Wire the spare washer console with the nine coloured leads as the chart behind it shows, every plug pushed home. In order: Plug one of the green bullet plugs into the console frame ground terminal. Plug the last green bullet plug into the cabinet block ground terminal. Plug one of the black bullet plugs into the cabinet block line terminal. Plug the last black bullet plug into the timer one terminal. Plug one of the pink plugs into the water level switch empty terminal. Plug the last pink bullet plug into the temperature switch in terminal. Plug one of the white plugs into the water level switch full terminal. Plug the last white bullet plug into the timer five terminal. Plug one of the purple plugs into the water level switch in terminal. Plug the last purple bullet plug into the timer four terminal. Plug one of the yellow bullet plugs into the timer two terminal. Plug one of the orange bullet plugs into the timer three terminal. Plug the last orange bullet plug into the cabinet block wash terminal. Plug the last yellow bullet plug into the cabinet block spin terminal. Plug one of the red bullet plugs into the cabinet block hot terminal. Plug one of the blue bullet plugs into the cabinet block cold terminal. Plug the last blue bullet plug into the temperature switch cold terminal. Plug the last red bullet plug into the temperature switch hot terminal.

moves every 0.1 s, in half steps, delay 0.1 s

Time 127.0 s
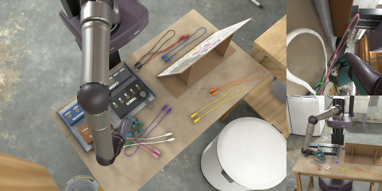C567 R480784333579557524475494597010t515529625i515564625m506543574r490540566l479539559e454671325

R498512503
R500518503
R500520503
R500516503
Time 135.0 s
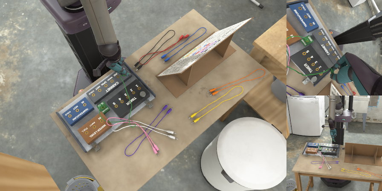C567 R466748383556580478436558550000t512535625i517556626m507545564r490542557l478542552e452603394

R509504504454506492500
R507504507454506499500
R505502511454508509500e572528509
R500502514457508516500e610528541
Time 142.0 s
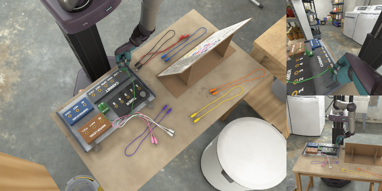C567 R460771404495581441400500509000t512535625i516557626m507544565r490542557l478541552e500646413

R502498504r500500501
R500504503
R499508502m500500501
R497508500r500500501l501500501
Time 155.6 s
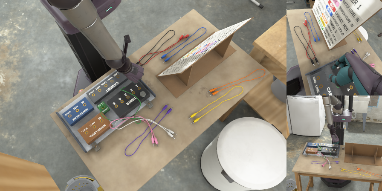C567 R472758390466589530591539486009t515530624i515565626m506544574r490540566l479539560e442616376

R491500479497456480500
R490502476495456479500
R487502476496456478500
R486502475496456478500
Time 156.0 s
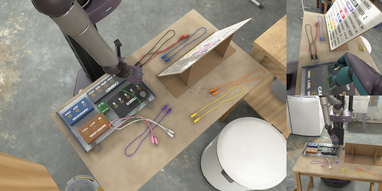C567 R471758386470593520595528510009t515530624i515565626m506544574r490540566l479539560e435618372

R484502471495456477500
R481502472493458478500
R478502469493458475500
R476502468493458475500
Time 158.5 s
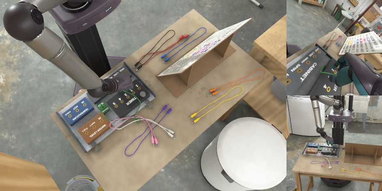C567 R462764374500600500567500574009t515530624i515565626m506544574r490540566l479539560e412631363

R499540504500496500500
R499534502
R499526502
R499516502
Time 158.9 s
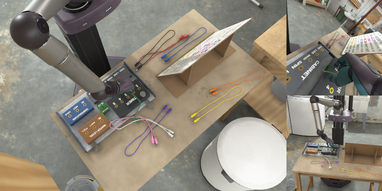C567 R462770374500600500565500576009t515530624i515565626m506544574r490540566l479539560e414637361

R499508502
hold
hold
Rt500504500i501494500
hold
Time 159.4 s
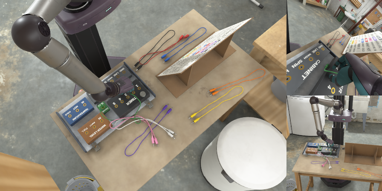C567 R462772374500600500565500576009t515530624i515565626m506544574r490540566l479539560e414639360

Rt499504500i500493500
Rt500504500i500494500
Rt500504500i500494500
Rt500504500i501493499
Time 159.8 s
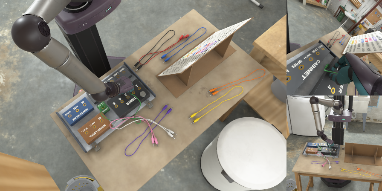C567 R462772374500600500565500576001t515535624i516558626m506544574r490540566l479539560e414639360

Rt500504500
Rt500504500i501493498
Rt500505500
Rt500506500
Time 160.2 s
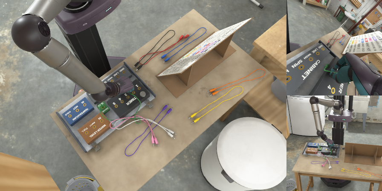C567 R462772374500600500565500576000t515538625i516553626m506544574r490540566l479539560e414639360

Ri501497499
Rt500508497i501491497m500500499r500500499l500500499
Rt501514495i503485495m500500497r500500497l500500497
R499494502t501517493i503482493l501500497
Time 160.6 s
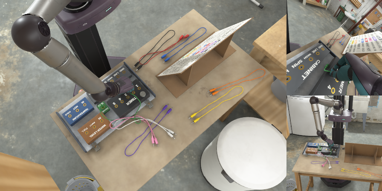C567 R462772374500600500565500576000t515540626i517552626m506544574r490540566l479539559e414639360

R498486503m500500497r500500497
R498470503m500500497r500500497l501501498
R498456503t501517494m500500497l501500498
R500440500500498500500m500500497r500500497l500500498
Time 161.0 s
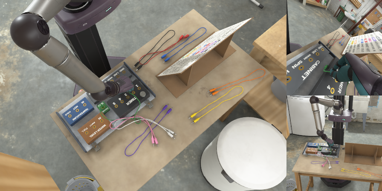C567 R462770374500600500565500576000t515540625i519550625m506544570r490540562l479540556e414637361

R506428492500494500500m500500497r500500497l500500498e512436528
R513434478500490500500i501484493m500500497l500500498
R522456462500488500500m500500497r500501498l500501498
R527478455500488500500m500500497l500501498
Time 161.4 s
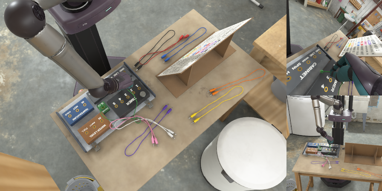C567 R463759373500600500563500578000t515541625i518550625m506544566r491540559l479540553e415628365

R523494457r499501498
R516498470500494500500m500501498r499501499l500501499
hold
Rr500502499
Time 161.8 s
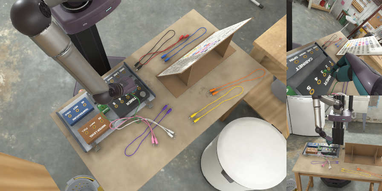C567 R467757366500600500559500581000t514541625i517550625m506544563r490541557l478541551e419628365

hold
hold
hold
hold
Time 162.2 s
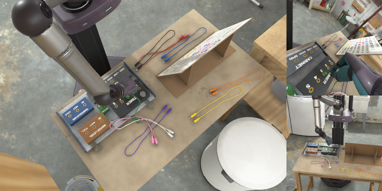C567 R467757365500600500558500581000t514541625i517550625m506545562r490543556l478542551e419628364

hold
hold
hold
hold
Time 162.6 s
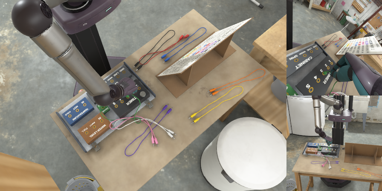C567 R467757365500600500558500581000t514541625i517550625m506545562r490543556l478542551e419628364

hold
hold
hold
hold
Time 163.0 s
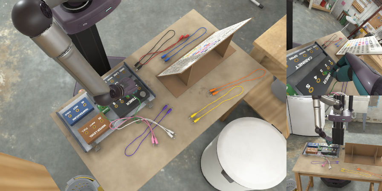C567 R467757365500600500558500581000t514541625i517550625m506545562r490543556l478542551e419628364

hold
hold
hold
hold
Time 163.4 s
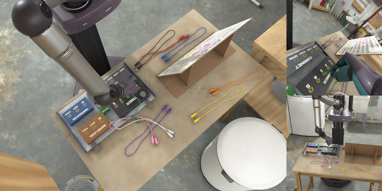C567 R467757365500600500558500581000t514541625i517550625m506545562r490543556l478542551e419628364

hold
hold
hold
hold
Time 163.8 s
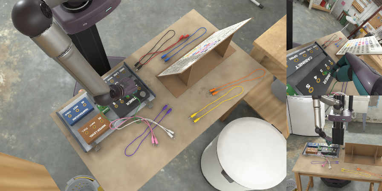C567 R467757365500600500558500581000t514541625i517550625m506545562r490543556l478542551e419628364

R500498503
R501492508
R506484516
R511482530500496500500
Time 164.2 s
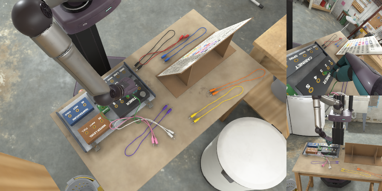C567 R467757365500600500558500581000t514541625i517550625m506545562r490543556l478542551e419628365

R515488540500494500500
R516498546500490500500
R514510542500490500500
R508524523500488500500
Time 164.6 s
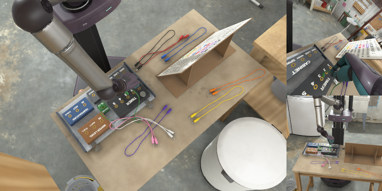C567 R470755371500600500556500583000t514541625i517550625m506545562r490543556l478542551e421626366

R499534502500486500500
R492538477500486500500
R489536467500486500500
R488534462500486500500
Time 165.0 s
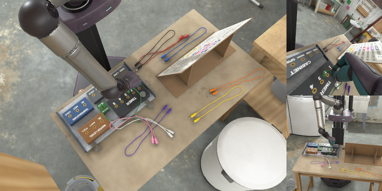C567 R470760372500600500549500587000t514541625i517551625m506545562r490543556l478542551e424630364

R489536463500488500500
R490538466500488500500
R490540469500490500500e515542486
R493536475
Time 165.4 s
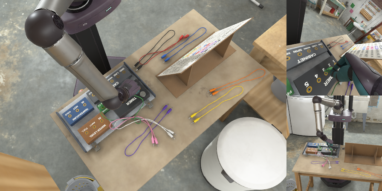C567 R469766366500600501543499591000t514541625i517551625m506545562r490543556l478542551e425637361

R494530481
R495518489
hold
hold
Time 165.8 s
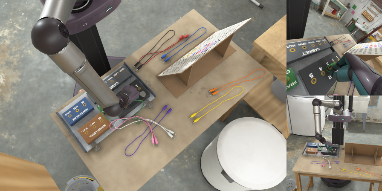C567 R468771362500600501540499592000t514541625i517551625m506545562r490543556l478542551e427642359

hold
hold
hold
hold
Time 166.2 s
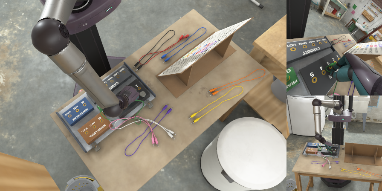C567 R467772362500600500540500592000t514541625i517551625m506545562r490543556l478542551e427642359

hold
R498500499
R496500495t502510496i502490496m500499503r500499502l500500501
Rt502499498i500502499m500498507r500499504l500499503
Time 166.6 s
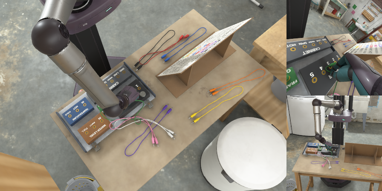C567 R467772362500600500540500592000t514541625i517551625m506545562r490543556l478542551e427643359

R498498496t501491500i498513501m500499507r500497507l501498507
R497490498t501489500i498512500m500499508r500498507
R497482498t501492501m500500502r500499505
R498466499t500494500i499506499m500500502r500500502l500500502
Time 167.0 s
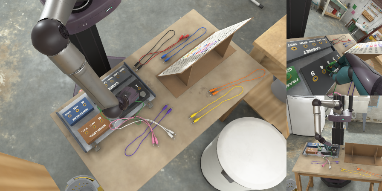C567 R467771361500600501540500592002t515534624i516560626m506543571r490540563l479540557e426643359

R498452499i500503500m500500502r500500502
R500438500t500498500m500500502
R499436502
R499452502m500500501
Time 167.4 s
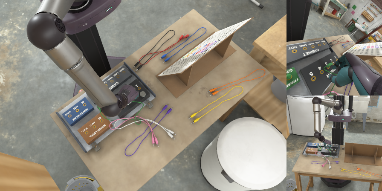C567 R467764360500600500540500592010t515529624i515565625m506543574r490540566l479540559e425637361

hold
R499490502
hold
hold
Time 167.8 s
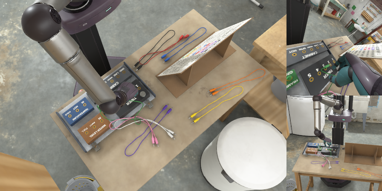C567 R467759360500600500540500592011t515528624i515565625m506543574r490540566l479540559e424632363

hold
hold
hold
hold
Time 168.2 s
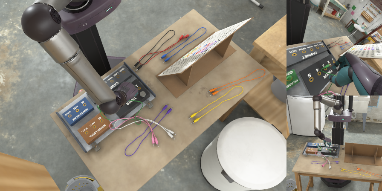C567 R467758360500600500540500592011t515528624i515565625m506543574r490540566l479540559e424632363

hold
hold
hold
R498486499
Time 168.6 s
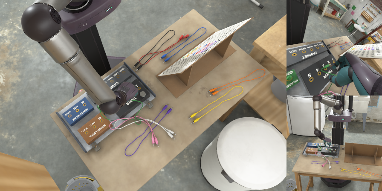C567 R467758360500600500540500592011t515528624i515565625m506543574r490540566l479540559e424632363

R496474495497500500500
R494472491487498505500
R493478490477498511500
R494488491467496516500
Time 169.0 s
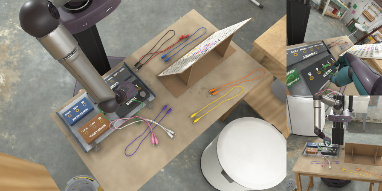C567 R466755359499600497539504592011t515528624i515565625m506543574r490540566l479540559e424629364

R495492489460494518500
R495496489456492518500
R495498487454492514500
R495500487453492511500
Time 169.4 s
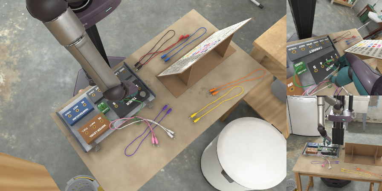C567 R465754356489596474535528589011t515528624i515565625m506543574r490540566l479540559e431621370

R494500484453490508500
R496502485452488505500
R497504483453486501500
R500504483455486498500
